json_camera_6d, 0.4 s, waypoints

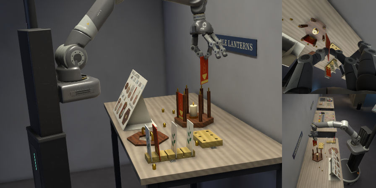R 314 -191 1788, 15 98 15, 74 -1 -67, 0, tips 0 -12 175, 30 98 175, 0 9 177, -30 96 176. Base. Camera 614, -6 -97 -23
{"arm": {"position": [0.314, -0.191, 1.788], "rotation": [0.655, -0.214, 0.725, 0.741, -0.007, -0.671], "gripper": 0.000, "thumb": [0.000, -0.012, 0.175], "index": [0.030, 0.098, 0.175], "middle": [0.000, 0.009, 0.177], "ring": [-0.030, 0.096, 0.176]}, "base": [0.000, 0.000, 0.000]}

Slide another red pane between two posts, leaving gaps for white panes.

{"arm": {"position": [0.324, -0.170, 1.801], "rotation": [0.669, -0.221, 0.710, 0.727, -0.004, -0.686], "gripper": 0.000, "thumb": [0.000, -0.002, 0.171], "index": [0.030, 0.098, 0.176], "middle": [0.000, -0.007, 0.170], "ring": [-0.030, 0.096, 0.176]}, "base": [0.000, 0.000, -0.001]}
